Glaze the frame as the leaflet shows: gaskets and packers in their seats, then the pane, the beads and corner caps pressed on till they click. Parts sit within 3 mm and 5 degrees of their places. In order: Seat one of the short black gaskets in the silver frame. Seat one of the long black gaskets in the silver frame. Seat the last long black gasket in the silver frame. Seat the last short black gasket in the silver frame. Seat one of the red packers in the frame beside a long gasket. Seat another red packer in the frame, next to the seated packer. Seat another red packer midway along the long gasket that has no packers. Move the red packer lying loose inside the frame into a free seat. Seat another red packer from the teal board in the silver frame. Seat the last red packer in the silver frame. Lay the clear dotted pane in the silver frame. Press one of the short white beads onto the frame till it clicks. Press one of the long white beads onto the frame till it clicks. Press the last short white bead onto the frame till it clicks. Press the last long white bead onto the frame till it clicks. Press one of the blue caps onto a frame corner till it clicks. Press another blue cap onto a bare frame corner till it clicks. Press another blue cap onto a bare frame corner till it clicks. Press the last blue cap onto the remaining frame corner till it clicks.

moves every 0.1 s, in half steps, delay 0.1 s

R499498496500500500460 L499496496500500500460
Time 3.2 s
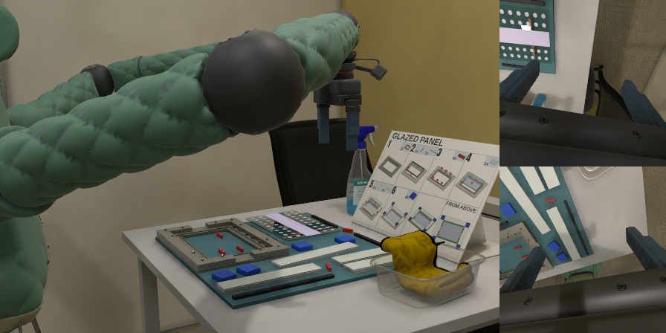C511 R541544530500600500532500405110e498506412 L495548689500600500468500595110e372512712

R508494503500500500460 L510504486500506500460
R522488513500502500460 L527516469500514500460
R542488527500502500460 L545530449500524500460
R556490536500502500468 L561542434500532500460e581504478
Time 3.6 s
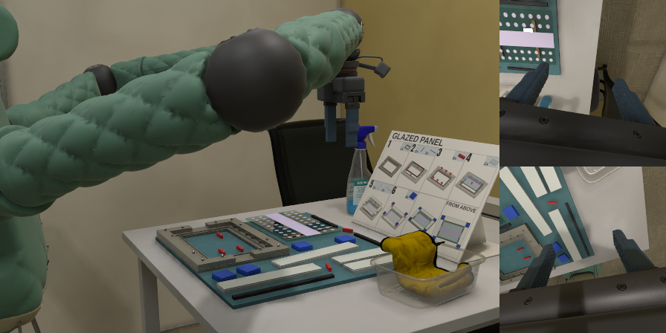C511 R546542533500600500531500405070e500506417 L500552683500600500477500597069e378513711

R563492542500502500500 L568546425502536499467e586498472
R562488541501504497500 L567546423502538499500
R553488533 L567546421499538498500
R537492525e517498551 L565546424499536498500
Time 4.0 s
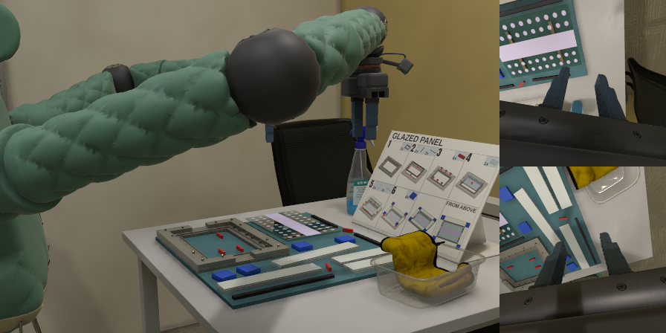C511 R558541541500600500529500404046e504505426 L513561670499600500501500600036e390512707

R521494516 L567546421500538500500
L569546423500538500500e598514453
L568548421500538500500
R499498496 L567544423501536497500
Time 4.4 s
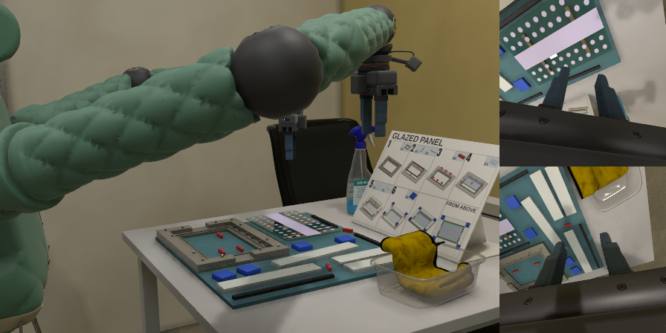C511 R562541544500600500529500404046e505504432 L530573652499600500531500595036e411516697

L567548423499536498500e597528444
L570548425499538498500
L568546425499538498500
L569550423499538498500e594536431
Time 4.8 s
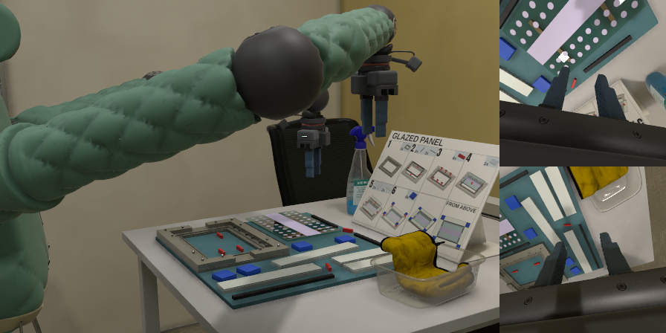C511 R562541544500600500529500404046e505504432 L544584637499600500555500583036e428520687

L570548425501538497500
L570546425501538497500
L568546425499536498500
L568548425500536500500e583548413
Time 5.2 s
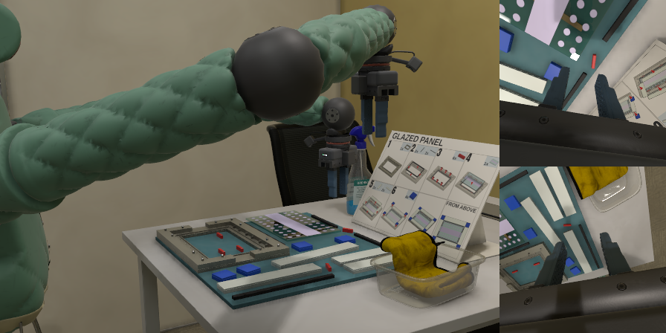C511 R563541543500600500529500404046e505504431 L560594621500600500576500565036e444527673

L563552429500536500500e578544411
L559558435501534497500e570546414
L543560454501524497500
L523554476499512498500
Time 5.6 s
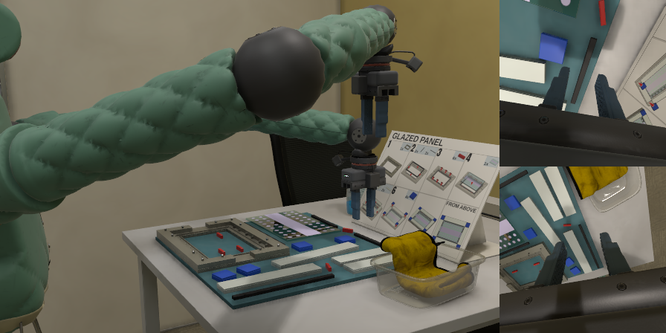C511 R563541543500600500529500404046e505504432 L572607607500600500589500546036e457534659

L507536495499504498500
L498514501
hold
hold
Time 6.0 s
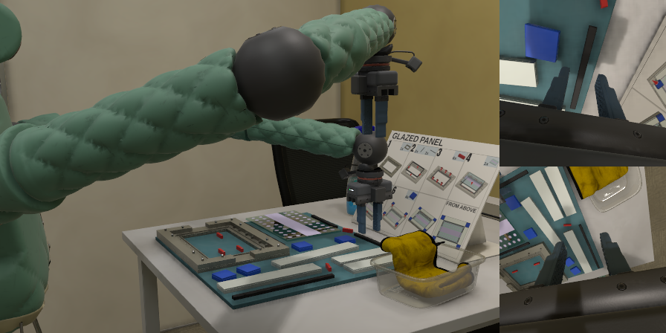C511 R562541544500600500529500404046e505504431 L573612607500600500590500544036e458537658

hold
hold
R497496503
R495494504 L494494502
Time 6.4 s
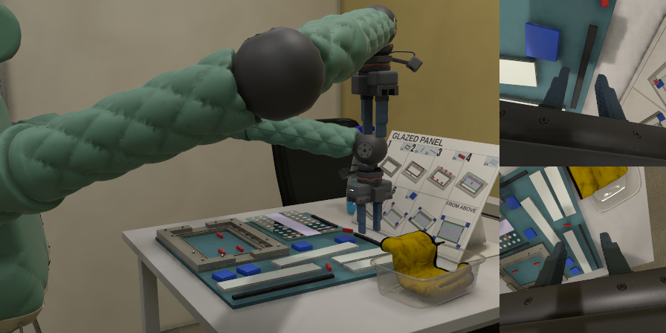C511 R563541543500600500529500404046e505504431 L573612606500600500590500544036e458537658

hold
hold
hold
L498500501500500500488
L500510500
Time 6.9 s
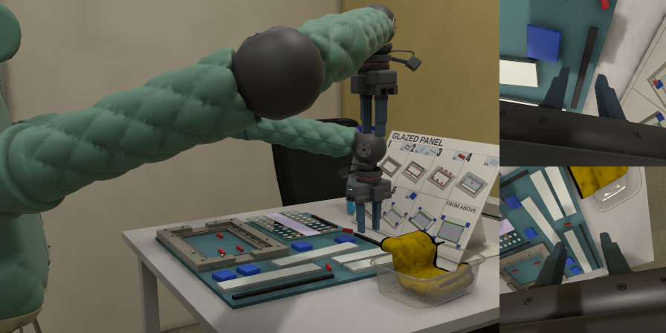C511 R562541544500600500529500404046e505504432 L573612607500600500590500544036e457537658

L500520500
L500524500
L498520501
L498510501
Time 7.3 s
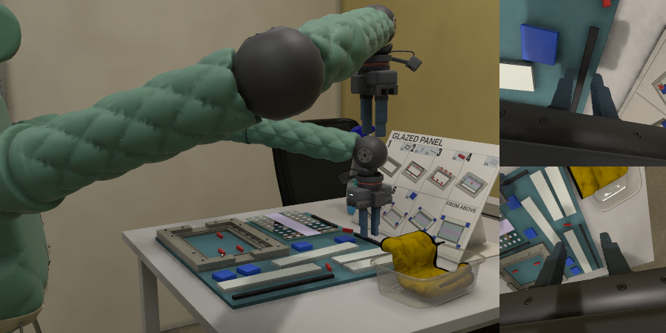C511 R562541544500600500529500404046e505504432 L573616606500600500590500544024e458540657

hold
hold
L496496501500500500484
hold
hold
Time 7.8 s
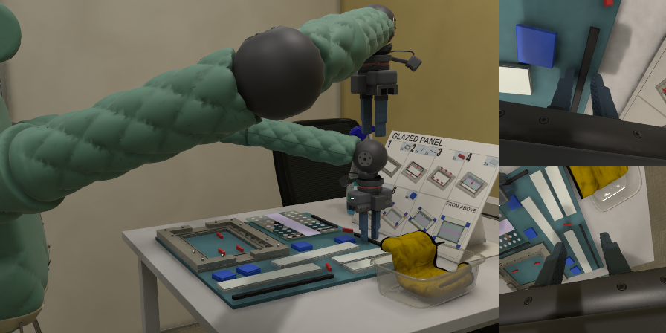C511 R562541544500600500529500404046e505504432 L573617606500600500590500544020e458541657

hold
L498496501500500500497
hold
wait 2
L494470500500502500500e508496486
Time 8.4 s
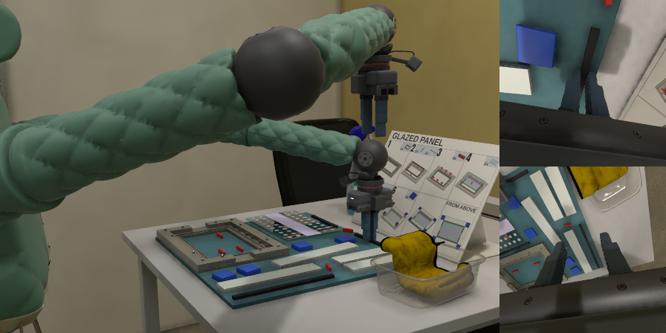C511 R562541544500600500529500404046e505504432 L573617606500600500590500544009e458541657

L484444497500506500500e500480496
L460426490499520498500e489470515
L433434480500534500500e475474531
L410454476500546500500e469484542
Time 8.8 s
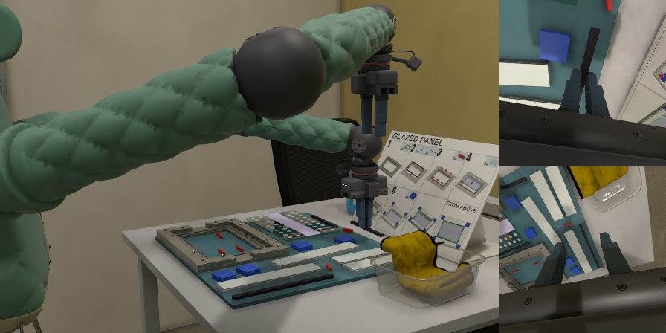C511 R562541544500600500529500404046e505504432 L568607605501600500594499535009e456535660

L398480472499554503500e466498545
L393494472499556503500e464504546
L391500471501558502500e468508540
L390498469500558500500e464506541
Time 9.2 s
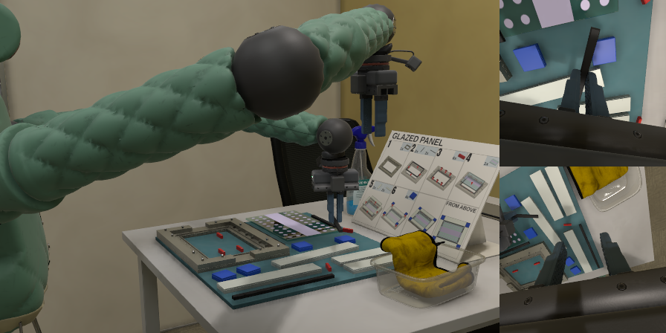C511 R562541544500600500529500404046e505504432 L547603599500600500600500498009e446530671

L390498469498558501500e468506535
L390498469499558503500e470508533
L387500468501558502500e471506530
L390498469501558502500e474508527
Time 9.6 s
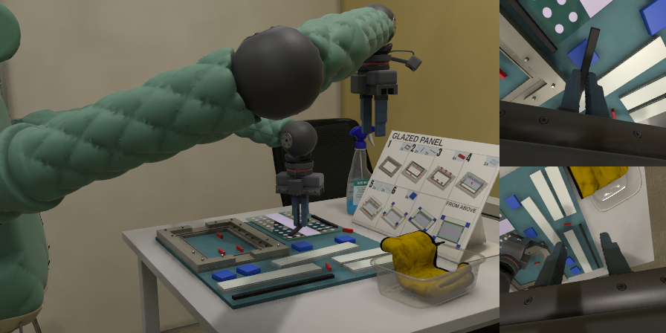C511 R562541544500600500529500404046e505504432 L525603592501600500590500457009e438529681

L390498469499558503500e475508524
L392498468499556503500e478510521
L395502471500556500500e481514518
L409514474500548500500e488518513
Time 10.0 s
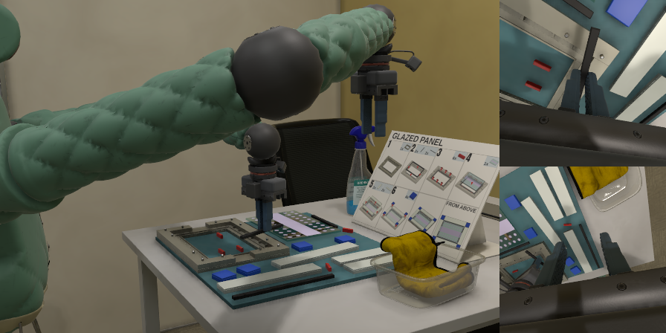C511 R562541544500600500529500404046e505504432 L503603586501600500566500425009e431529687

L428532478499538503500e493524511
L458540484499522503500
L484536491500510500500
L494524496
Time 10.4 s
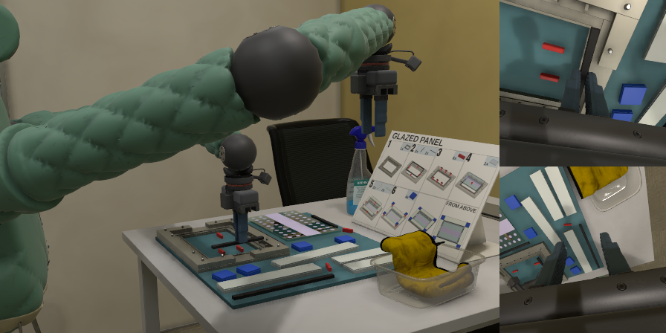C511 R562541544500600500529500404046e505504432 L490609582500600500546500411009e428532689

hold
hold
hold
hold
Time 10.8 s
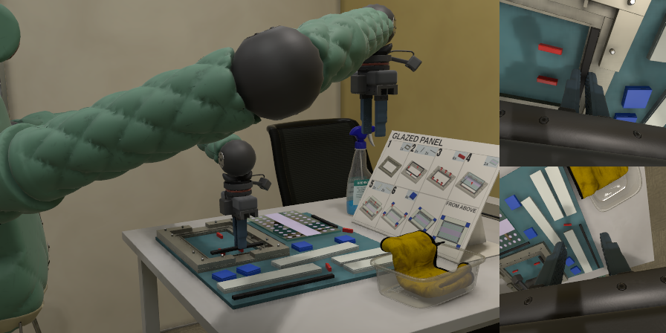C511 R562541544500600500529500404046e505504432 L490612581500600500545500411009e429533689

hold
L499498498
hold
hold
L498496501
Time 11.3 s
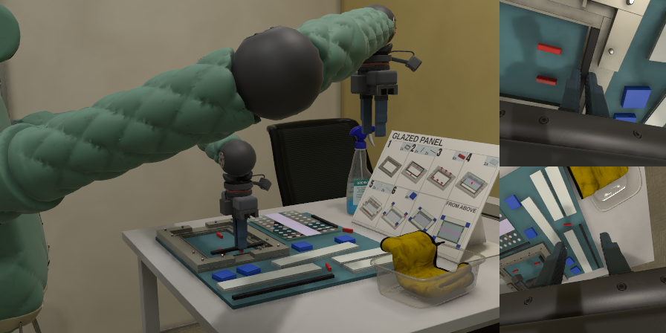C511 R562541544500600500529500404046e505504432 L490612581500600500546500411009e429533689

hold
L498498501
L497504499
L499508498500502500500
L499512498
L497512499500502500500
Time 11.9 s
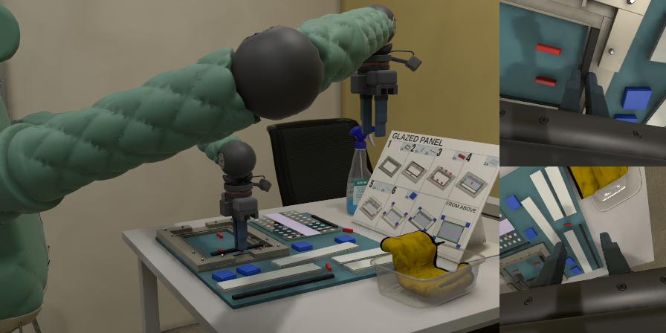C511 R562541544500600500529500404046e505504432 L490613581500600500545500411009e430535688

L496512500
R496496501 L497510499
hold
L498500501
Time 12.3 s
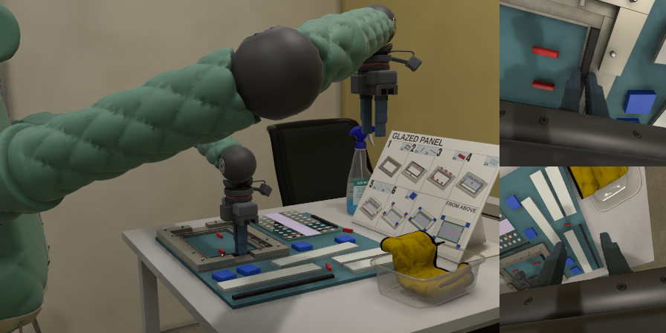C511 R562541544500600500529500404046e505504432 L490616581500600500544500410009e430536688

hold
hold
L498500501500500500507
hold
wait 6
